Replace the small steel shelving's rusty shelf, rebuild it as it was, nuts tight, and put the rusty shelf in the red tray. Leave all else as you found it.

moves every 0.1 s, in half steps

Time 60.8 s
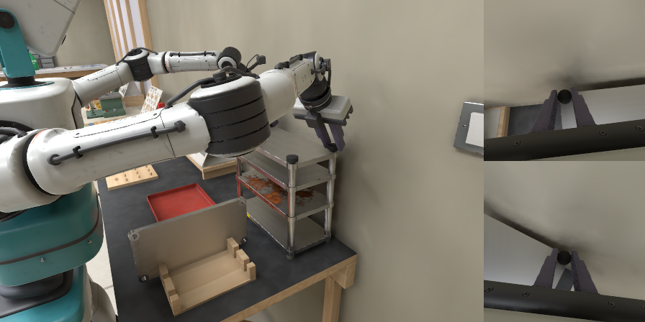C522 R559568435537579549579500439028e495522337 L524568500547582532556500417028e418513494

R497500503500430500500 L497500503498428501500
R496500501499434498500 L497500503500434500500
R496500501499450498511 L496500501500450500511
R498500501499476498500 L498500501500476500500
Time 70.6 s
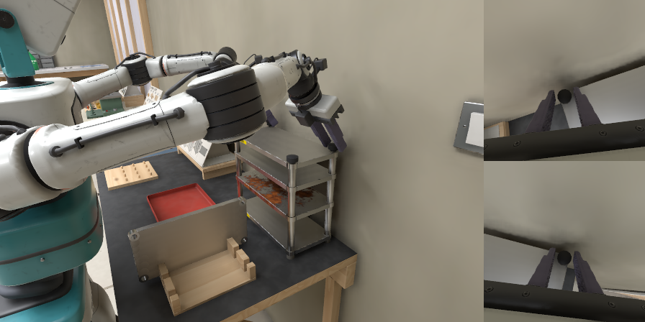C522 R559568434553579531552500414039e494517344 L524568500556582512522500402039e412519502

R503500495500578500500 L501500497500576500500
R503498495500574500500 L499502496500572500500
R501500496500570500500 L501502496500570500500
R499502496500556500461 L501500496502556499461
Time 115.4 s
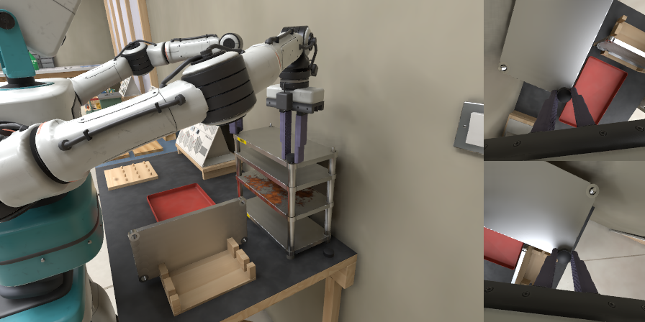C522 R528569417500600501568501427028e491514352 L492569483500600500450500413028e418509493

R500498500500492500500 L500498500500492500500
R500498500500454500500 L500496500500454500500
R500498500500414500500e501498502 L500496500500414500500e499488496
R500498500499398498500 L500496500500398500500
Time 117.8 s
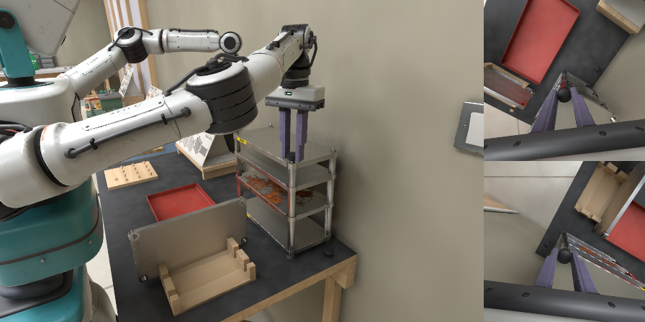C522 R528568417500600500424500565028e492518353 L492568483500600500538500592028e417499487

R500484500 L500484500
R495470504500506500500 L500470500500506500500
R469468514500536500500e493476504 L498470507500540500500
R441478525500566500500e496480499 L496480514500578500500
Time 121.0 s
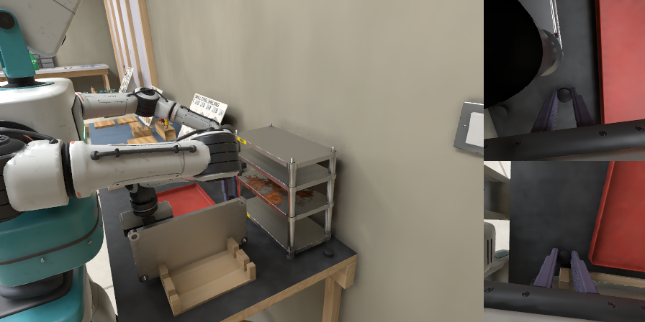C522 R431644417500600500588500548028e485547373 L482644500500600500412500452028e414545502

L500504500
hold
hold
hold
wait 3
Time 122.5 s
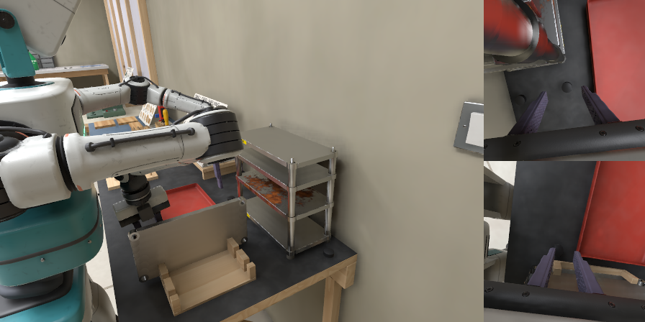C522 R434632419510598514584484552039e486537372 L483623500510599495412507453080e404534509

R537454530525486480500e508464487 L508390498490504482525
R542456533526488482500 L510390497490502482526
R547456536525488480500 L510390497488502481500
R549456537525486480500 L508390498488504481500
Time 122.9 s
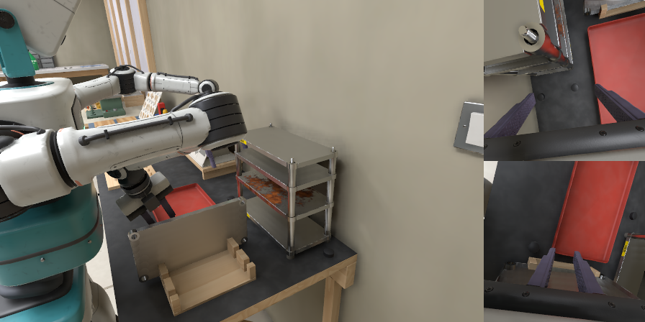C522 R443621426522591535574461555039e488530369 L485599500525596486412516455127e394527513

R550456539525486480500 L508388498490504480500e465472509
R550456539525488480503 L508388498490504480500e466472506
R552456540528488481500 L508388498488502481500e472480505
R552456540528486481500 L508392498488502481500e478482503
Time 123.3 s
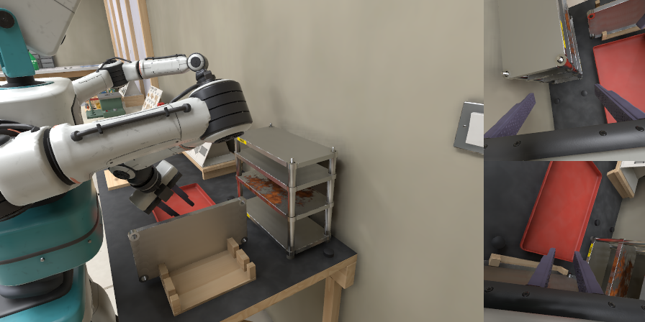C522 R455611435531578554561440552039e490525362 L487573499539589478415526455127e386521515

R552454540525486480500 L508406498490504482500e482484502
R550454541525488480500 L508426498493504485500e487488500
R548456540525488480500 L504462499
R549454537527488479500 L502488499499500498500
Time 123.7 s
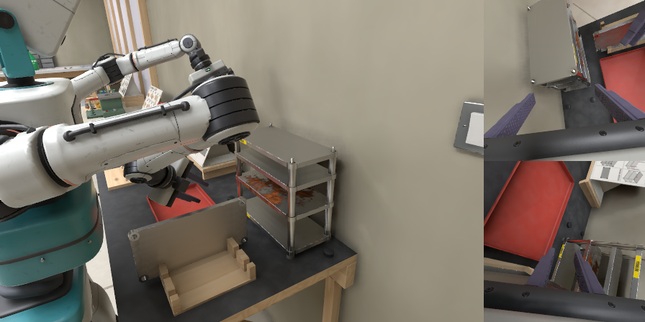C522 R466601444535561571545423544042e493523355 L488557499547584472416532455127e383518515

R549452537528486481500e509504462
R547454536526486482500e508508464
R545452536526488482500e508514466
R544454534528488481500e509516468
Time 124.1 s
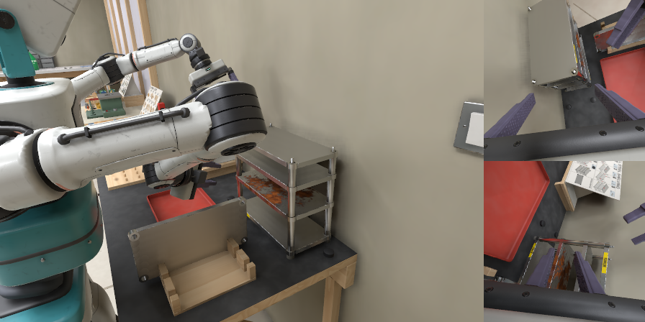C522 R476591452535540585529409531042e495524347 L488557499547584472417532455127e383518515

R544454534527486479500e510522464
R542452533527486479500e508526466
R542450533528486481500
R541450531526486482500
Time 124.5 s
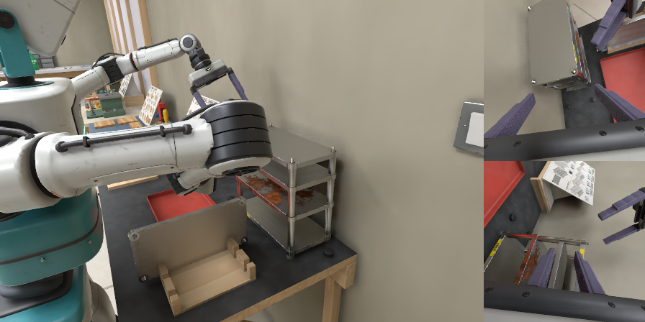C522 R486580460530517594512402514042e496530340 L488557499547584473417532455127e383518515

R541456529524488482500
R537462524521490485500
R521478514512494490500
R506492505505498496500
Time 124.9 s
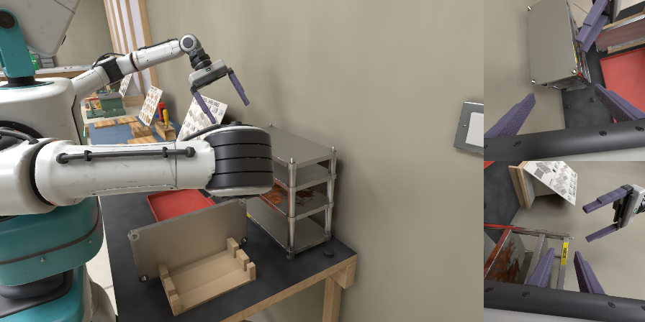C522 R493573465524501597500400501042e497536336 L488557499547584473417532455127e383518515

hold
hold
R525498499501510497500e500498508
R548498500503520495500e500498515
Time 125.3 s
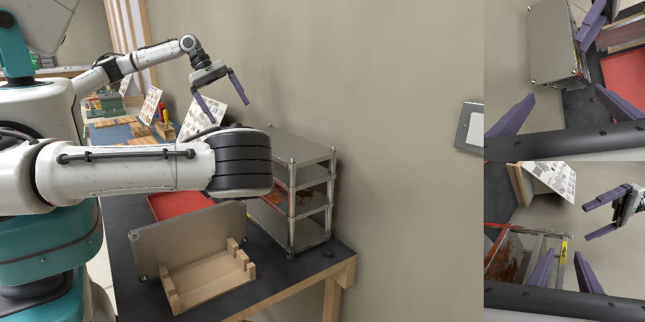C522 R496572464527499596499400499042e497536337 L488557499547584473417532455127e383518515

R563496501505524494500e499504517
R571496501505528494500e498510521
R575494498506532494500e498510526 L500500500
R573494498506530494500
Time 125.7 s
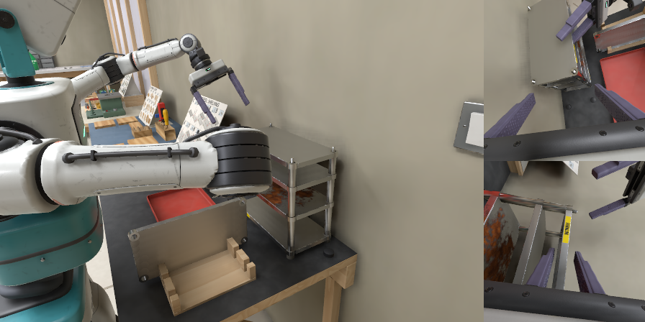C522 R511571464546494589494400496042e496538342 L488557499547584473417532455127e383518515

R566496498505528494500
R553496496503524497500
R529496497501514497500
R508500500
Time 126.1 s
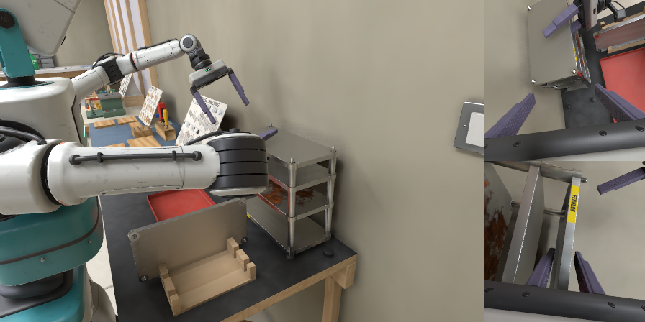C522 R522570464559490580490401495042e496540346 L488558499547584473417532455127e383518515

hold
R500500500500500500460
R500500500500500500460
R500500500500500500460
hold
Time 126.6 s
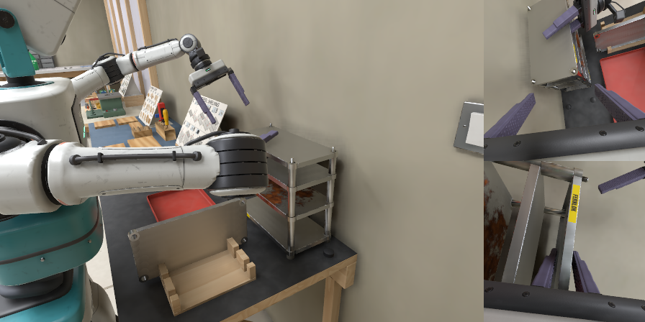C522 R522570464560490580490401495021e496541346 L488557499547584472417532455127e383518515

R500500500500500500479
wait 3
R500492500
R500482500
R500468500e501478497
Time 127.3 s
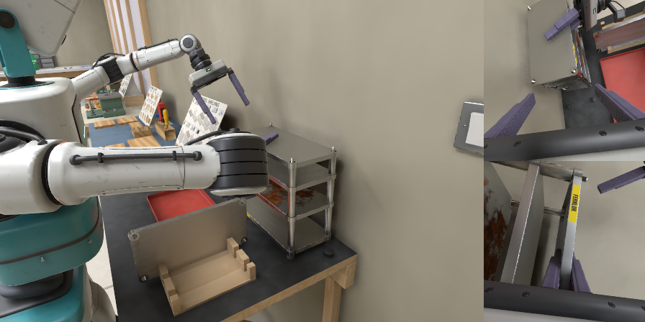C522 R522570464560491580491401495014e496540345 L488558499547584472417532455127e383518515

R500458500e503470497
R500456500
R500464500
R500476500
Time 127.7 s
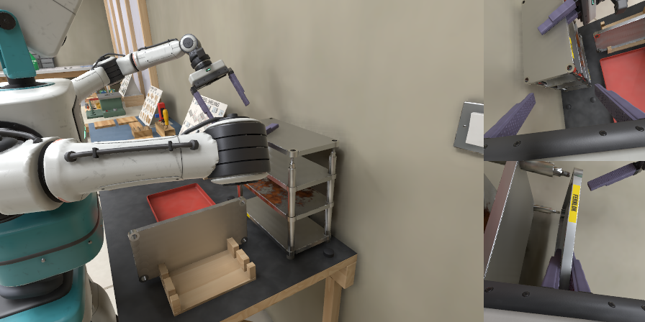C522 R522562464560491580491401495014e496534344 L488558499547584472417532455127e383519515

R500490500
hold
R500496500501500497500
hold
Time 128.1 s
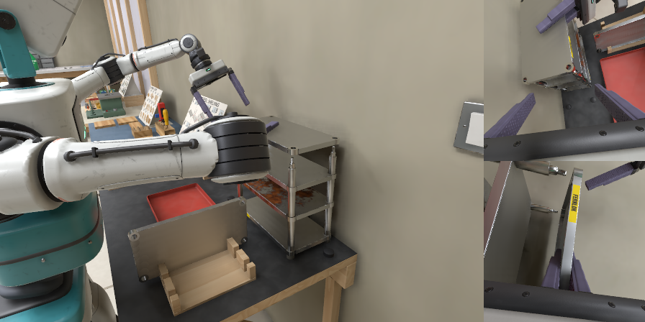C522 R522561464560490580490401495014e496534344 L488558499547584472417532455127e383518515

hold
hold
hold
R498496501
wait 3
R494480473497500505500
R485462446492500513500
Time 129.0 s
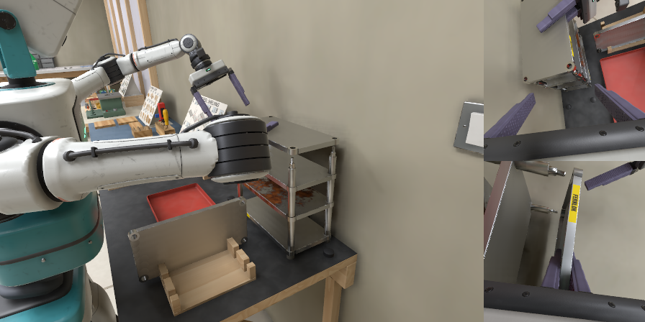C522 R522560462560492580493400496014e496533342 L488558499547584472417532455127e383519515

R481446431488500521500e495418424
R475444428486500528500
R475448432484500530500
R471454442482498529500
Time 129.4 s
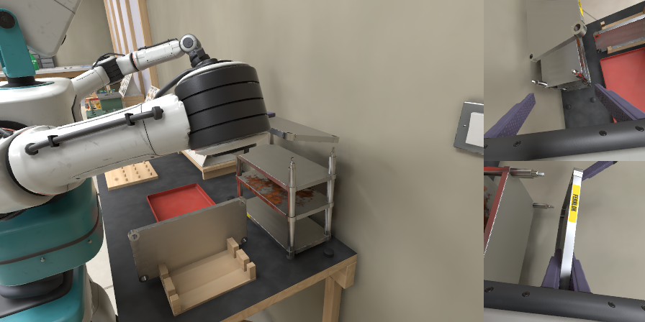C522 R517549446559514579514401508014e493514324 L488558499547584472417532455127e383518515

R471460453484492528500
R471468461484488528500
R471476467483484526500e447428452
R471478473484482524500e440422468
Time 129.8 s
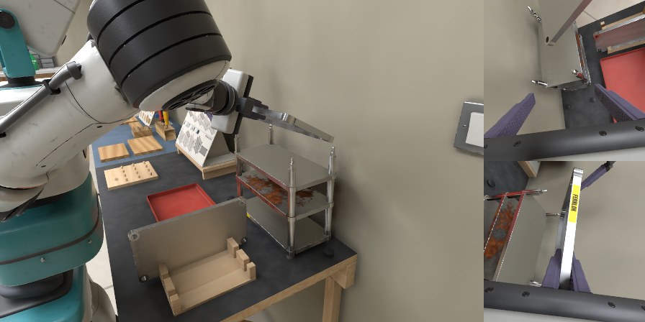C522 R510543437546538580534409523014e483498311 L488558499547584472417532455127e383518515

R478484482488486516500
R486488488490492509500
R489494491492494509500
R491492490494494506500e463458509
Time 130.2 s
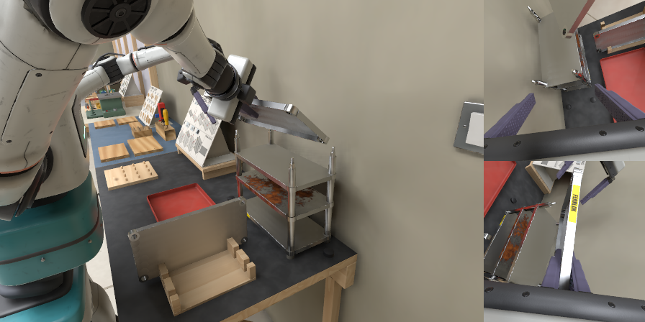C522 R506541434534549581541415534014e472485309 L488558499547584472417532455127e383518515

R491490490492494507500e470470505
R490488488490492509500
R483490486487486512500
R478494484486482515500
